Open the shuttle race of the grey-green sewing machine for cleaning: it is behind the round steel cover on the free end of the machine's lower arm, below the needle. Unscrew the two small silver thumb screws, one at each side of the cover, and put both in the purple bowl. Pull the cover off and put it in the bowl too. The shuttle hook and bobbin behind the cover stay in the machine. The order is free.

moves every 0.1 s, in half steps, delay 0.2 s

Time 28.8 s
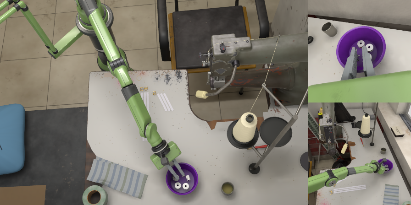C567 R489841306548559435418503442015

R507462563533490490500
R514476611556484480500
R523486642564478471500
R531492653565478463500
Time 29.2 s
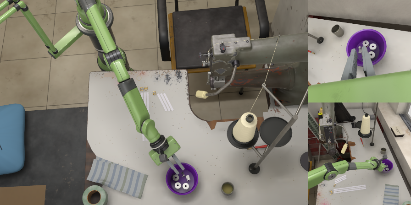C567 R490834316555566449422519440015

R539496655564480455500
R543496654564484449500
R543494648560488444500
R545494644558492442500
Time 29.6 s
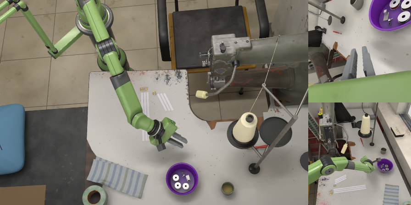C567 R497833345578561484441562448015

R550494638557498440500
R552496632554502442500
R555498626550508446500
R559502619544510451500
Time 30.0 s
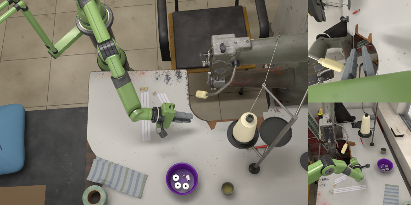C567 R506831372596529503472593477015

R568506609531506462500
R573508596518500473500
R564506563507496486500
R550502528
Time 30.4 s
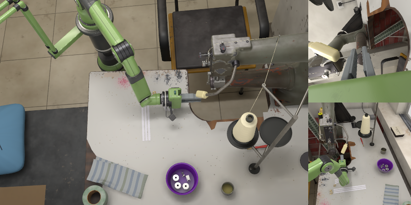C567 R519832393600503502497600499015

R534500505
R524500500
R512500501500500500500
hold
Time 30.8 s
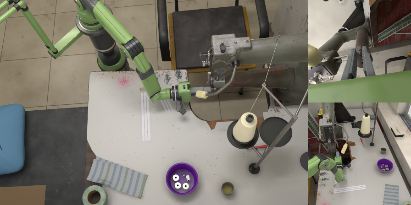C567 R526832396600500504500600500015

R500500500
hold
R500500500500500500485
hold
hold
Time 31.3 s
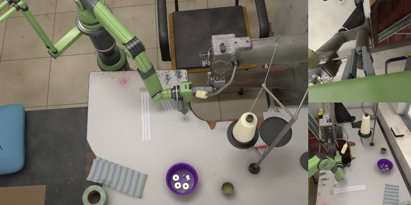C567 R527832396600500504500600500015

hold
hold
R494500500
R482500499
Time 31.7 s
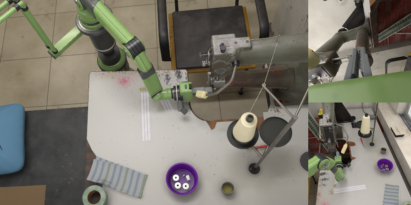C567 R527832396600500504500600500007

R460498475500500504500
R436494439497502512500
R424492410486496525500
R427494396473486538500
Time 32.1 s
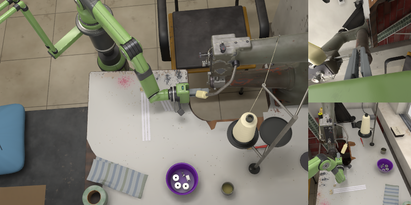C567 R520832392600503503497600499007

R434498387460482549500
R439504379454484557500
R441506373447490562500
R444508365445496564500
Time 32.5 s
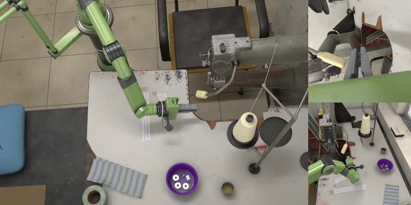C567 R507831371594533509470592476009

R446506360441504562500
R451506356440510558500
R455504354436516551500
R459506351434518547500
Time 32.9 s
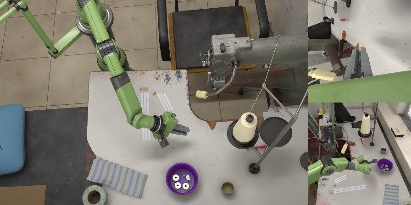C567 R496833344573568489438558447009

R465508349431520539500
R475514352428520531500
R486514387440514520500
R496510444467508510500
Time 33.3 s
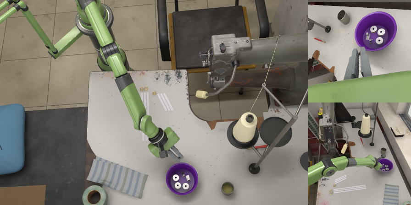C567 R489833315549570449421512440007

hold
hold
hold
hold
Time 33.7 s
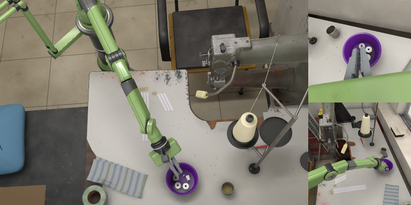C567 R488834307544564437418500442007

hold
R502504502
R502504502
R502504502
hold
